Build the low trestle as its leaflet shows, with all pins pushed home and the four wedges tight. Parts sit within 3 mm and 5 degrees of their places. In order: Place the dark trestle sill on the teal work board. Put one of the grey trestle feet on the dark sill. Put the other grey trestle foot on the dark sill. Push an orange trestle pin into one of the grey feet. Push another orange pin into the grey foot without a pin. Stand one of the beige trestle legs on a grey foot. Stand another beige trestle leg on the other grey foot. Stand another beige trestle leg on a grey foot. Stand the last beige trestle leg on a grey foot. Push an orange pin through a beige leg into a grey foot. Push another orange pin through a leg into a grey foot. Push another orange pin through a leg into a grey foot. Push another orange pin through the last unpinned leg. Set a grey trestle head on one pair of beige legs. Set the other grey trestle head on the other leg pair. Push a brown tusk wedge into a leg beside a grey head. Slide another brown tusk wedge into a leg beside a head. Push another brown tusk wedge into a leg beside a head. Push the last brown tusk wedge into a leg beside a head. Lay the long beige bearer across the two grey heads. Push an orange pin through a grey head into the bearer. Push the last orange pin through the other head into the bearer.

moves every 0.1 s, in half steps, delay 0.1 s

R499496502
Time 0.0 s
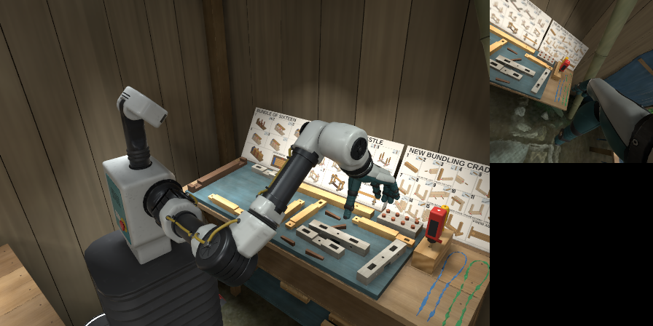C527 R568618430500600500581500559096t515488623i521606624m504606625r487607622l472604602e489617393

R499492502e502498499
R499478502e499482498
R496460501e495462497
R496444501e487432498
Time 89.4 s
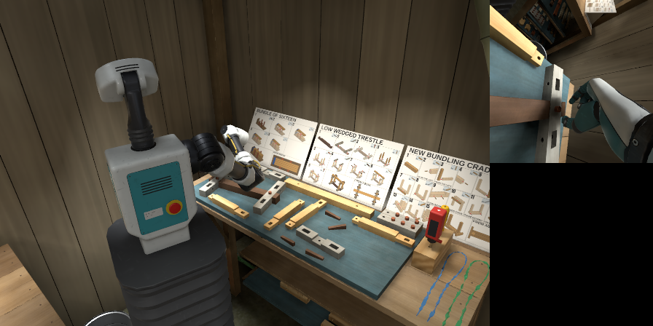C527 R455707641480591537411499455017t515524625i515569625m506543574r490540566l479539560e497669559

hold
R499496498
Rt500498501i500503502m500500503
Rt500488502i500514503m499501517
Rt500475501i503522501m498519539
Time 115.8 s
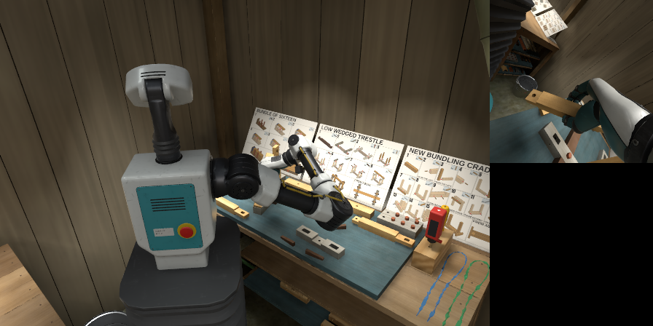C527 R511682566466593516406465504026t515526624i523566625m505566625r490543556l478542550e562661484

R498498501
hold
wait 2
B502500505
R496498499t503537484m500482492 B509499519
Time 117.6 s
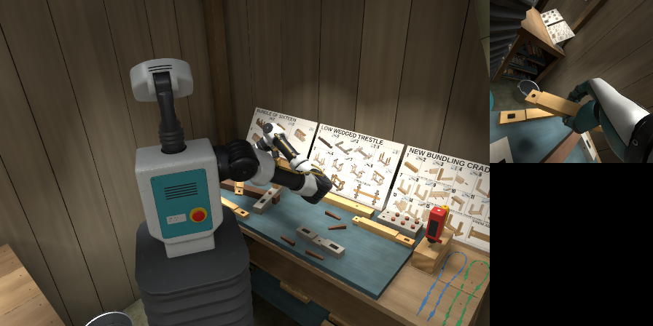C527 R487682592464593508407466484026t514526624i523566625m506566625r490543556l478542550e553661523

hold
hold
R495496497502498501500
R481496506511490503500
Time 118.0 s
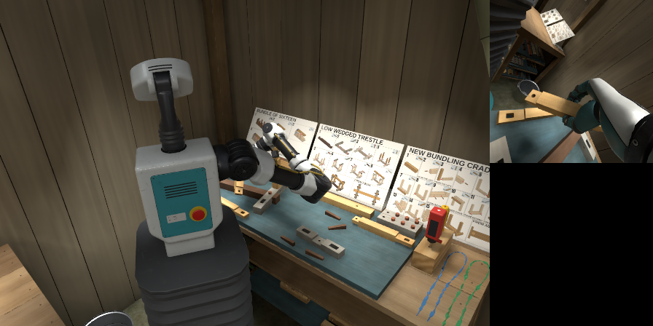C527 R486682592464593509408466483026t514526624i523566625m506566625r490543556l478542550e553661523

R462496520523482506500
R437498540535470510500
R416498561544460514500
R403500580550456514500
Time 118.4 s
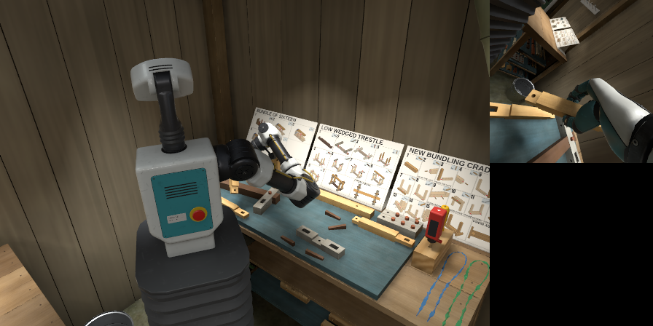C527 R476682599455587520415466459026t514526624i523566625m506566625r490543556l478542550e537672531

R398500592550456512500
R399500600545460511500
R403498601541464512500
R415502591536470510500
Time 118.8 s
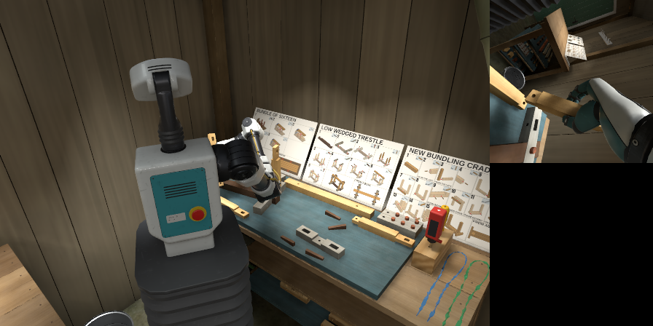C527 R455683619440574531434476429026t514526624i523566625m506566625r490543556l478542550e506671549

R430506578531476507500
R452516554522484504500
R472526532513492502500
R491530513506498500500
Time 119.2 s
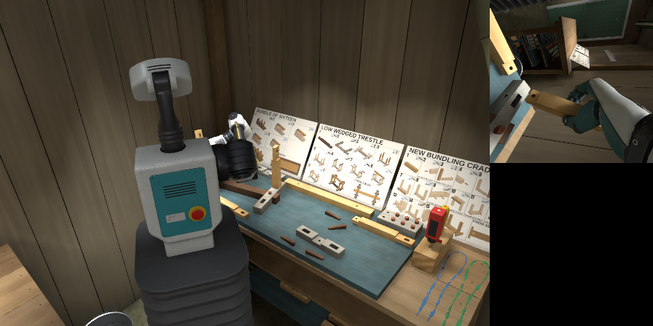C527 R444686631433567533445485418026t514526624i523566625m506566625r490543556l478542550e492660559

R499522504
R502510499
hold
R499498496
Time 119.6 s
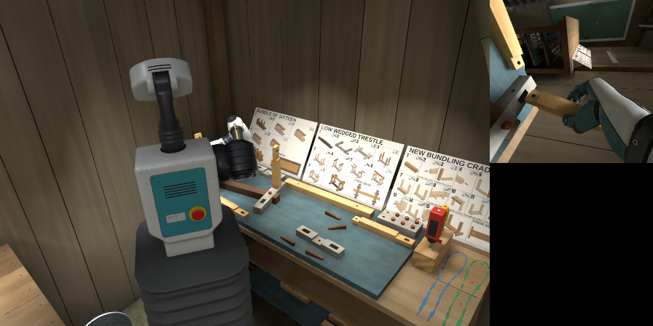C527 R444690632433566533445486417026t514526624i523566625m506566625r490543556l478542550e492659560

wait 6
R499494496
hold
hold
hold
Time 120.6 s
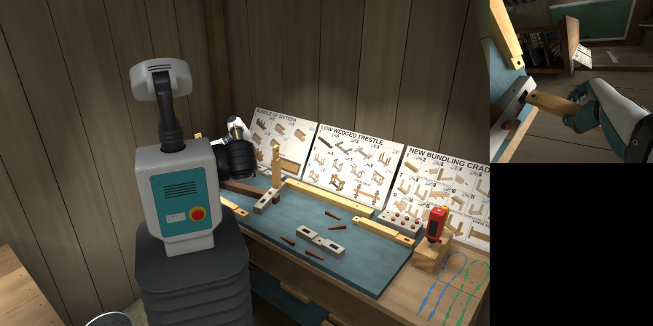C527 R444689632433566534445486418026t514526624i523566625m506566625r490543556l478542550e492659559

R499498496t502536485i499481494
R499500496
R501504496
R501506496
R501508496502498501500
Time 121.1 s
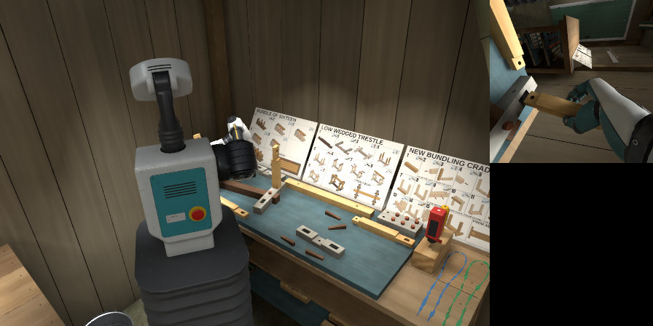C527 R444691632433566534445486418025t513526624i525565625m506567625r490543556l478542550e492660559

R499506496t505537485i497483494m499481491
R499504498
R499502502
R497500505
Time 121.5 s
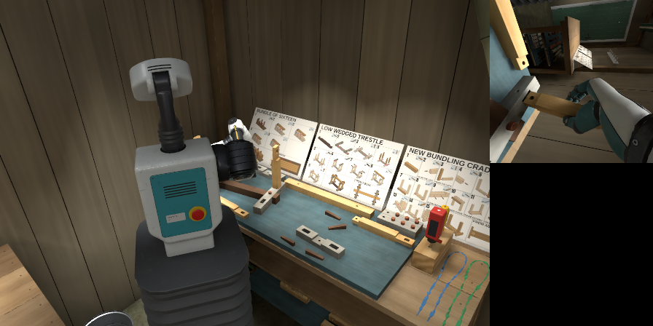C527 R444693632432565534446487417025t513526624i524566625m507567625r490543556l478542550e492659560

R496498507
R497498505
R501500498505500503500
R503502491510500505500t506537485i497482494
